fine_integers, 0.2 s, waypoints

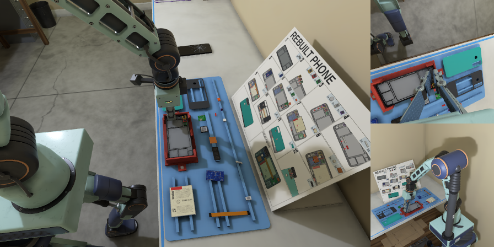R 358 213 49, 0 24 -97, 0 97 24, 9. Camera 369 -263 578, 4 63 -78, 99 -11 -3
35791,21323,4913,-18,-31187,-3772,886

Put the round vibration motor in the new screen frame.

35853,21331,4615,-32,-31122,-3754,831
